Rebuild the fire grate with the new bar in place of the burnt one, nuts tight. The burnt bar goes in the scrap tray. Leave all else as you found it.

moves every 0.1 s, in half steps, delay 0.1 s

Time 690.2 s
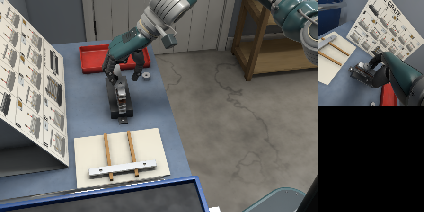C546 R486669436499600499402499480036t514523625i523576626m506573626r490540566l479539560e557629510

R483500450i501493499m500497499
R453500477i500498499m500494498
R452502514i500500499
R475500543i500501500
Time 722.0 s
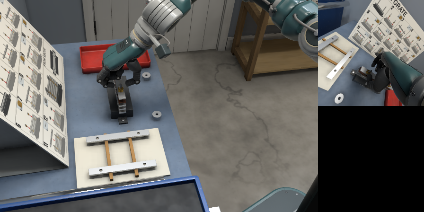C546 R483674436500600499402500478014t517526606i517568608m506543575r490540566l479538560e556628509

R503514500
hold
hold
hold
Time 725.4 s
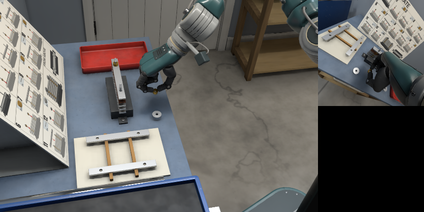C546 R506686440500600499402500478002t518534606i518557608m506545565r490542558l478541553e570614515

R503558500t500502499
R503538500
R501522498
R501510498
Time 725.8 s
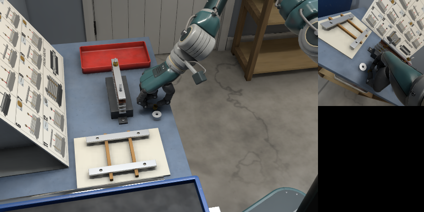C546 R506697440501600499402500478002t518534607i518557608m506545566r490542559l479541553e567617514

R500506500
Rt500501499i500498499
Rt500500501i500499500
Rt500499500i500501500
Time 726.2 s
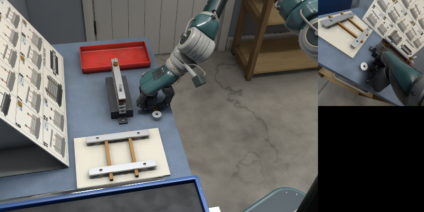C546 R506698440500600498402500478002t518534606i518557608m506545566r490542559l479541553e566618514

Rt500498500i500502500
R503502500t500497500i500503500
Rt500496501i499503500
Rt500492502i499508500m500499503r500500502l500499502
Rt500495500m500499505r500500503
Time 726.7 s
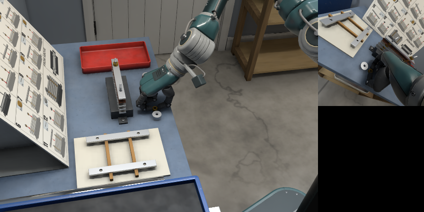C546 R506698440501600499402500479008t518530607i518560608m506545566r490542559l479541553e566618514

Ri499506500m500500506r500501504
Rm500500505r500500502l500500502
Rr500500502
Rt499501500m500500502r500500502l500500502
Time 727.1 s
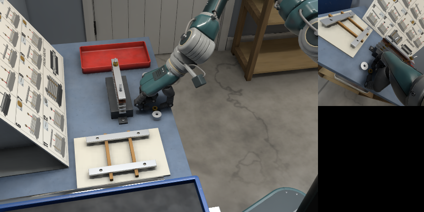C546 R506698440500600499402500479015t518526606i517568608m506544573r490542563l478540556e566618514

Rr500500502l500500502
Rm500500501
Rr500499501
R501488498l501500501
R501470498
R501450498r500499501
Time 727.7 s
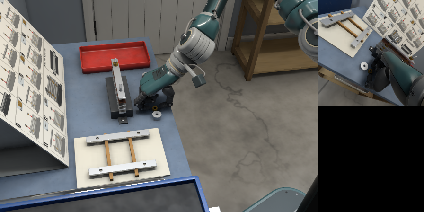C546 R506697440500600499402500478014t517526607i517568608m506544574r490541565l478540558e567617514

R503432500l500499501
R500416500
R495406504
R483410512e524488505
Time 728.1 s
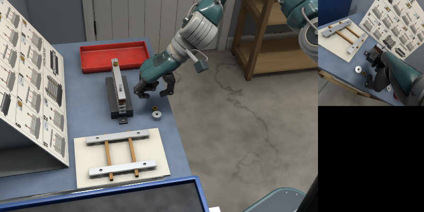C546 R505682440500600499402500479014t517527607i517568608m506544574r490541566l478539559e572612515

R466422525
R447446540
R432474554
R424492558
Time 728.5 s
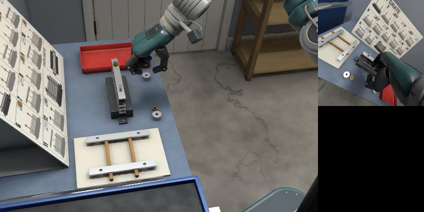C546 R497668447500600499402500478014t517527606i517568608m506544574r490541566l478539559e574611516

R421500558
R432506554502502501500
R447514543
R468520526
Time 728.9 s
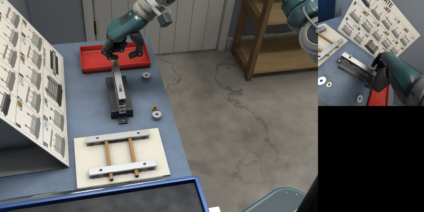C546 R481668459501600499402500479014t517527606i517568608m506544574r490541566l478539559e570614515

R487526510
R499522502
hold
hold
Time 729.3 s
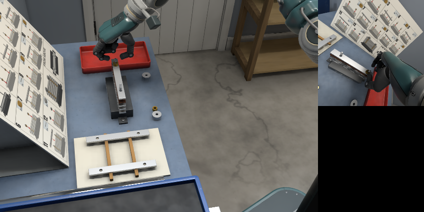C546 R478673461500600499402500479014t517527606i517568608m506544574r490541566l478539559e569615515

hold
R503508500
R503516500
R502518497
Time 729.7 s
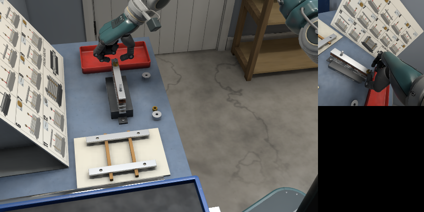C546 R478675461500600499402500479014t517527606i517568608m506544574r490541566l478539559e569615515

R502512497
R503508500
R503502500
hold
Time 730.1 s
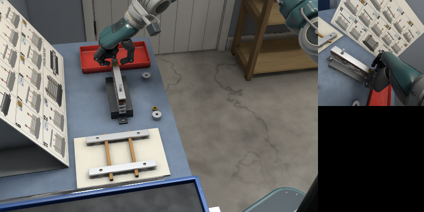C546 R478677461500600499402500479014t517527606i517568608m506544574r490541566l478539559e568615515

Rt501503500i501497500
Rt501505500i501495500
Ri501495500
Rt500503500i500495500
Ri500495500
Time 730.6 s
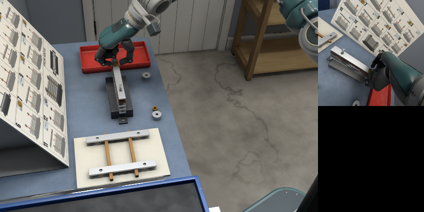C546 R478677461500600499402500479007t518531607i518563608m506544574r490541566l478539559e568615515

Rt500501500i501495500
Rt500502500i501495500
Rt500503500i500499500
Rt500501499i500499499
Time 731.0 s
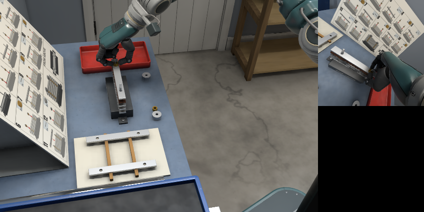C546 R478677461500600499402500479003t518533607i519559609m506544574r490541566l478539559e568616515

Rt500501499i500497498m500500499
Rt500504497i501493496m500500497r500500497l501500498
Rt501506497i502492496
Rm500500497r500500497l501501497
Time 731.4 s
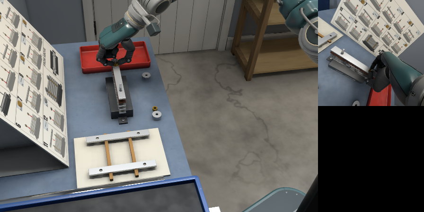C546 R478677461500600499402500479002t517534606i519558608m506544572r490541564l479539558e568616514

Rt501506498i501492497m500500497r500500497l501501497
Rm500500497
R503496500m500500497r500500497l500500498
R503482500t501506497m500500497r500500497l500500498
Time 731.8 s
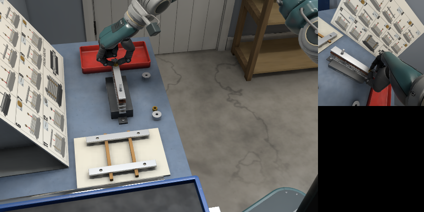C546 R478677461500600499402500479002t517534606i518558609m506544568r490541561l479540555e568616514

R503464500
R504450498t501504498i501495497m500500497r500501497l500501498
R507448500t501502499i501497498l500501498
R525458504m500501499l500501499
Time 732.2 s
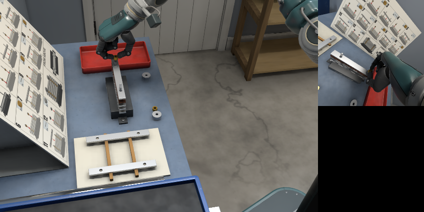C546 R478668461500600499402500479002t518534606i518557608m506544565r490541558l479541552e569615515

R547472508r499501500
R573488513m500500501l500500501
R586504515
R580532513
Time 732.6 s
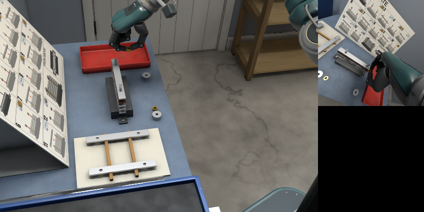C546 R491666464500600499402500479002t518533607i519557608m506544565r490542558l478541553e582607517

R562562511t500503498i501496498e547490508
R537584508i500497498
R520592503t500502498
R508592499r500500501
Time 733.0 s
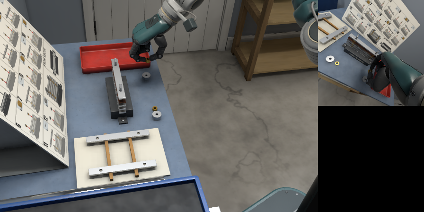C546 R500681466500600499402500479002t518534606i518557608m506544565r490542558l478541553e587606518

R504584498
R501566498
R501548498
R501528498
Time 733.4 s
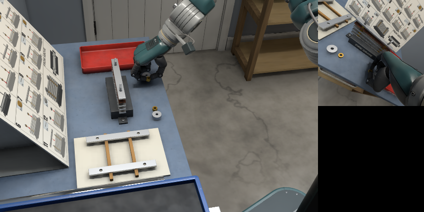C546 R500696465500600499402500479002t518534606i518558608m506544565r490542559l478541553e582610518

R501516498
R503508500
R503504500t500501499i501497499
Ri500499500
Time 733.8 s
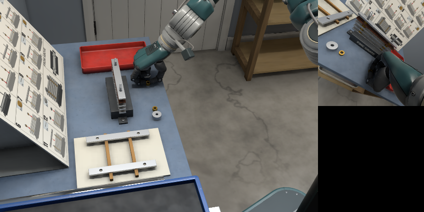C546 R500698465500600499402500479002t518534606i518558608m506544565r490542559l478541553e581611518

Rt500499501i500501500
R501502498t500498501
Rt500497501i500502500
Rt500496501i500502500
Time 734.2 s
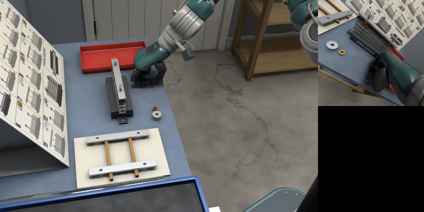C546 R500699465500600499402500479004t518532607i518559608m506544565r490542559l478541553e581611518

R501498498t500494501i499507500m500500501r500500501l500500501
Rt500495499i499508499m500499505r500500502l500499503
Rt499497499m500500506l501499504
Rm500500506r500500502l500500503
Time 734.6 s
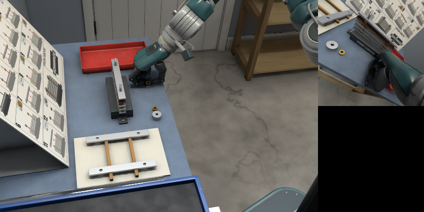C546 R500698465500600499402500479014t518526606i517567607m506543570r490542560l478540556e581611518

Rm500500504r500500502l500500502
Rr500500502l500500502
Rr500500502
Rm500500501r500500502
hold
Rr500500501l501499501
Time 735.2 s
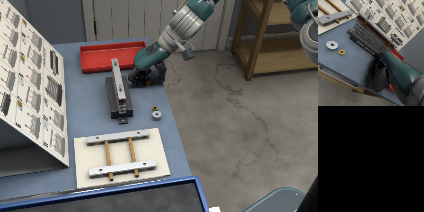C546 R500698465500600499402500479014t517526606i517568607m506543574r490541565l479539559e581611518

Rr500499501
R501500498
Rr500499501
Rr500499501
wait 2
R501480498
R500458497
R502436497e523480500
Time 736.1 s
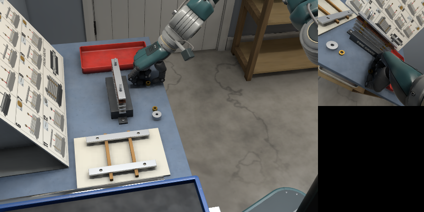C546 R500696465500600499402500479014t517526606i517568607m506543574r490540566l479539559e582610518

R502424497e527482501
R498408496
R492400491
R480404480
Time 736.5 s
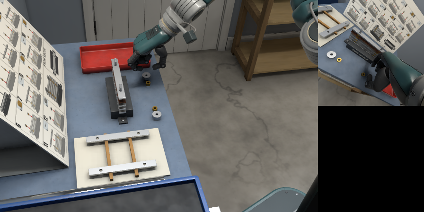C546 R500679465500600499402500479014t517526606i517568607m506543574r490540566l479539559e588605518

R467416470
R463446467
R467476470502500501500
R480494483
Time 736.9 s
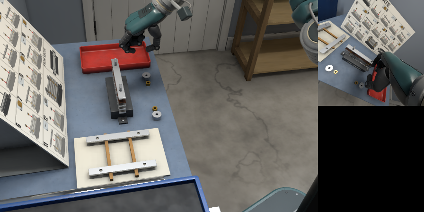C546 R493665460500600499402500479014t517526606i517568607m506543574r490540566l479539559e580607517

R493496492
R501498498500500500500
hold
Ri500500501
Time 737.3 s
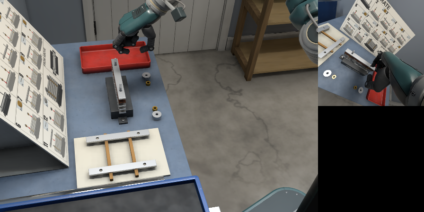C546 R491664458500600500402500479014t517526606i517568607m506543574r490540566l479539559e579608516

Rt501497504i499504506m499500504
Rt501488513i500515515m499505522
Rt501474517i501529516m498524542
Rt499467513i506531510m500555545
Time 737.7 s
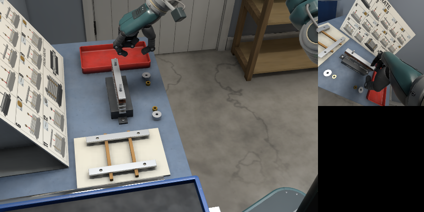C546 R491664458500600500402500479036t518515619i517584622m505547597r490540566l479539559e579608516

Rt500474505i506522502m500556529
Rt497487500i506509499m502538509
Rt498495499m501517500
Rt498498499
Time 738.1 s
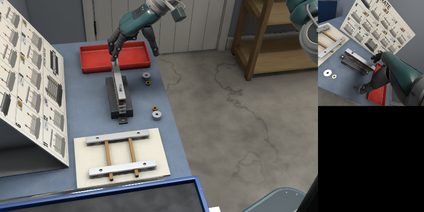C546 R491664458500600500402500479096t516489624i524605624m506602625r490540566l479539559e579608516

Ri500501500
R501498498
R501496496
R498496493
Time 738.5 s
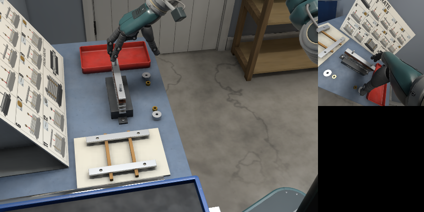C546 R491664458500600500402500479096t515488623i524606624m506606625r490540566l479539559e579608516

R493496490
R490496487t500506502i500497501m500497500
R486496482t500512502i500492501m500492500
R483498480t500514501i500489501m500488500
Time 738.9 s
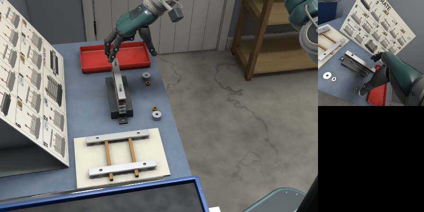C546 R489663456500600500402500479095t515493624i524603625m506603625r490540566l479539559e575610516

R480500477t500511500i500488500m501488500
R478500476i500489500m501488500
R480500477i500488500m500488500
R481502478497500500500t500487498i500488500m500488500
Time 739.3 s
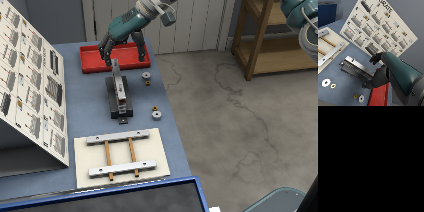C546 R484664451500600500402500479068t515505625i524587626m507587625r490540566l479539559e568614514

R484504481i500488500m500488500
R489506484t500490499i500488500m500488500
R493508490i500488500m500488500
R496510492t500507501i500500499m500500499
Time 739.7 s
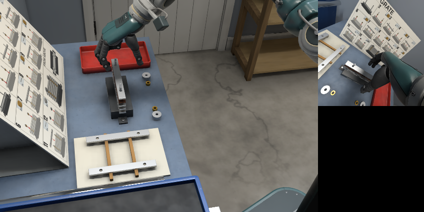C546 R481665448500600499402500479065t515492624i524572626m506572625r490540566l479539559e564618513

R499514494502498501500t500503500i500498500m500499500
R502516497t500507500i500497500m500497500
R503516500t500510499i500496500m500496500
R503516500t499511500i500497500m500496500
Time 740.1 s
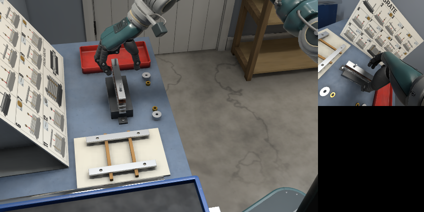C546 R481669448500600500402500478054t515500624i524569625m506569625r490540566l479539559e563619513

R503514500t500512500
R503510500t500513500
Rt500513500
Rt500513500
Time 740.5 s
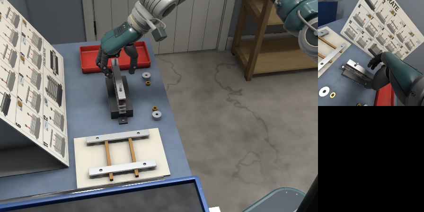C546 R481671448500600500402500478037t515516624i524568625m506568625r490540566l479539559e563619513

Rt500503500i500498500m500499500
Rt500506499i500496499m500497499r500500499l500500499
R503500500t500504500i501500500m500501500r500500501l501500500
R503510500t500505500i500499500m500499500r501500500
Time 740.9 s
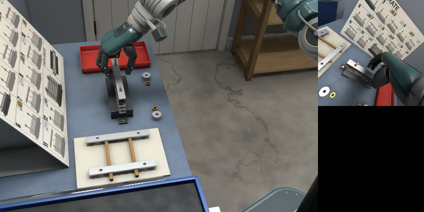C546 R481671448500600499402500478027t515523624i524565625m506566625r490540565l479539559e563619513

R503520500t500509498i499497499m500497499r500501498l500500499
R501520498t500501500i499501500m500501500r500501500l500500501
R501516498i500502500r500500501
Rl500500501
